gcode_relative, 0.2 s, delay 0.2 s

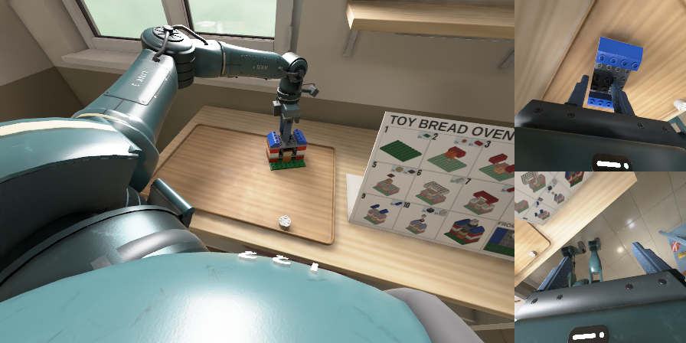R 396 -264 330, 0 0 -100, 0 -100 0, 110. L 561 323 102, 0 -1 -100, -67 -75 1, 41. Base. Head 40 48. Camera 90 51 495, 52 43 -74, 64 -77 0

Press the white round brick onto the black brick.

T2 G91 G1 X-25.3 Y-18.8 Z16.5 A-0.2 B-0.2 C7.3 S44.4
